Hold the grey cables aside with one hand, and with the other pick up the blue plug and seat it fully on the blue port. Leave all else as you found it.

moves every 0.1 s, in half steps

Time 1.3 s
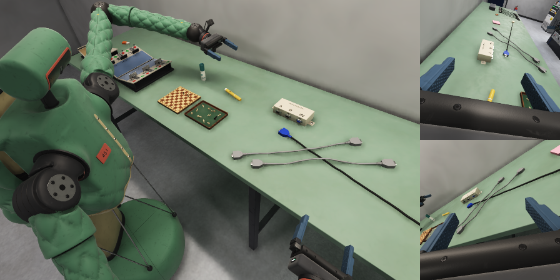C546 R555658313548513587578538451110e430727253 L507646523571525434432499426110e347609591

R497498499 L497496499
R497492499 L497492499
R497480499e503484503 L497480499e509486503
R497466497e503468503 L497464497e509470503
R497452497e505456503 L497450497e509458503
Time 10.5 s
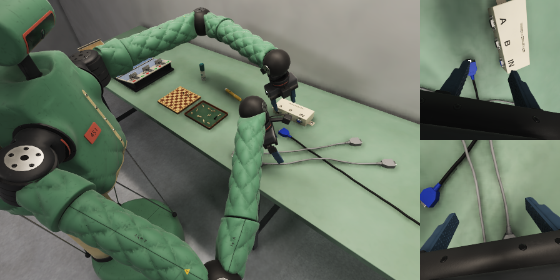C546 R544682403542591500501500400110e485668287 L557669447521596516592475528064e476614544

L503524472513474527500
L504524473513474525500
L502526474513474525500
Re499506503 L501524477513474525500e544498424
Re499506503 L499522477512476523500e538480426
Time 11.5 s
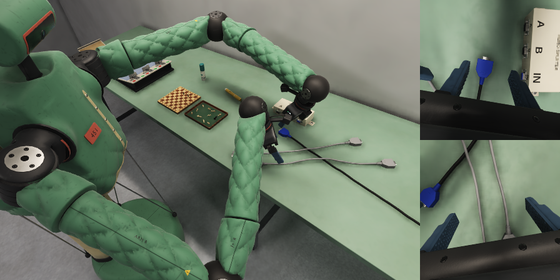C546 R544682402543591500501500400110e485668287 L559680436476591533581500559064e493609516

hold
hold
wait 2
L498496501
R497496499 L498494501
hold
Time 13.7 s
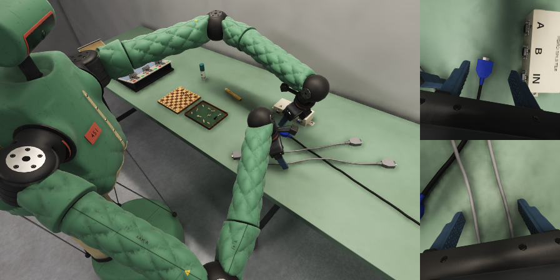C546 R550695402542591499498500400085e483673288 L558679437476591533581500559064e492608516

R498496501500500500495
R498496501501500497495
R497496499501500497495
R497498499500500500495
R498498501500500500495
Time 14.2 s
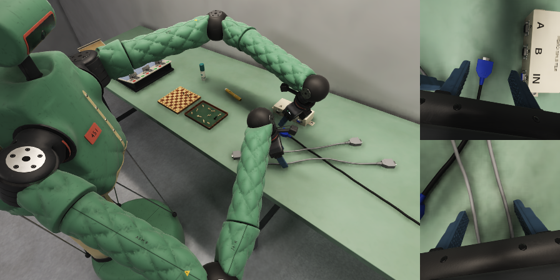C546 R550695402542591499498500400072e483673288 L558679437476591533581500559064e492608516

R498498501500500500495
R498496501500500500495
R497496499500500500495
R497496499500500500495
R498498501500500500495
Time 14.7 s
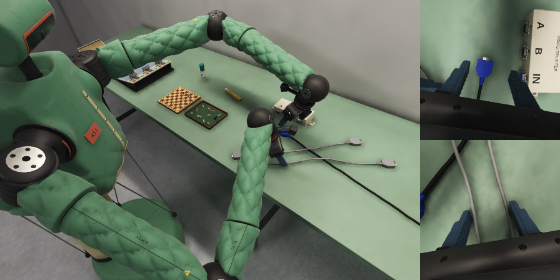C546 R550695402542591499498500400060e483673288 L558679437476591533581500559064e492608516

R498496501500500500495
R498496501500500500495
R497496499500500500495
R498498501500500500495
R498498501500500500495
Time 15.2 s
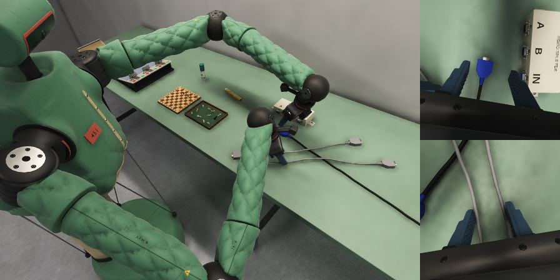C546 R550695402542591499498500400047e483673288 L558679437476591533581500559064e492608516

R498498501500500500495
R497496499500500500495
R497496499500500500495
R498498501500500500495
R498498501500500500495
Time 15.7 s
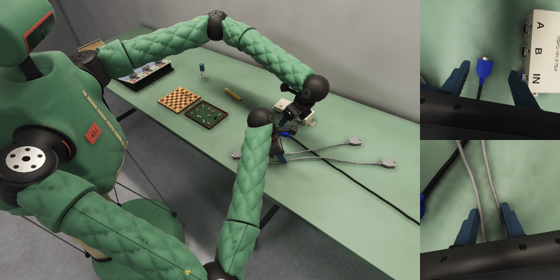C546 R550695402542591499498500400035e483673288 L558679437476591533581500559064e492608516

R498496501500500500495
R497496499500500500495
R498498501500500500495
R498498501500500500495
R498496501500500500495
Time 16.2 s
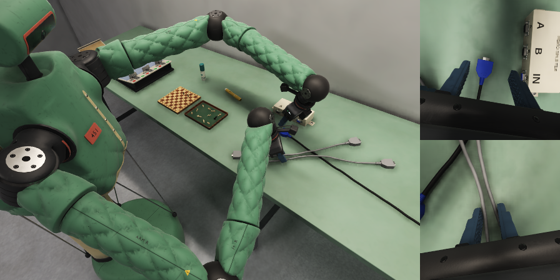C546 R550695402542591499498500400022e483673288 L558679437476591533581500559064e492608516

R497496499500500500495
R497498499500500500495
R497498499500500500495
R498496501499500498495
R498496501499500498495
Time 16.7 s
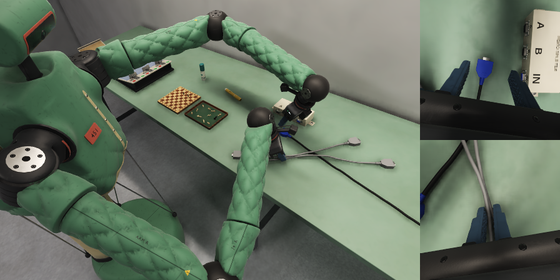C546 R550694402542591499498500400010e483673288 L558679437476591533581500559064e492608516

R498498501500500500496
hold
R498496501500500500497
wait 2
R497498499
hold
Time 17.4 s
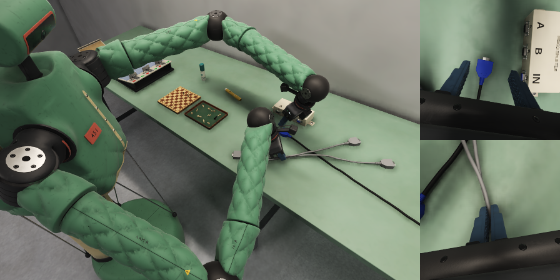C546 R550695402542591499498500400006e483673288 L559679437476591533581500559064e492608516

R499498498502500499505
hold
R498496501500500500500
hold
hold
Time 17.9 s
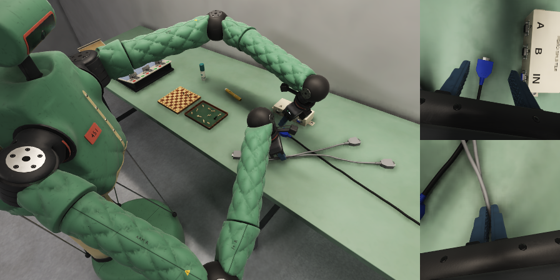C546 R550694402542591499498500400006e483673288 L559680437476591533581500559064e492608516

hold
R497488492
R499478484
R501468470500502500500
R500464458500506500500
R499468448500512500500
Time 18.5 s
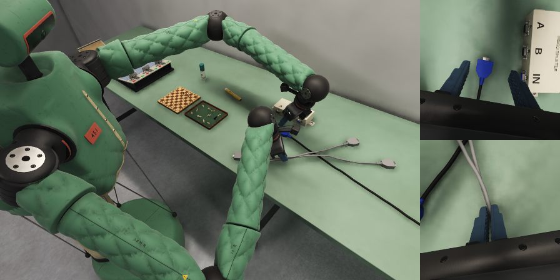C546 R550689396542591498496500400006e482671284 L558679437476591533581500559064e492608516

R499478448500516500500
R499486454500514500500
R499490471501510502500
R497492486
R499496496
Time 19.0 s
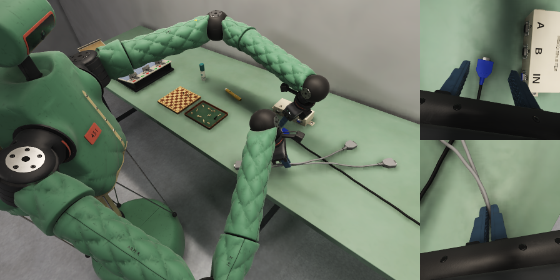C546 R550686387541591495486500401006e480669278 L559679437476591533581500559064e492608516

hold
hold
hold
L496508501500500500497
L492520501500500500492e508506485
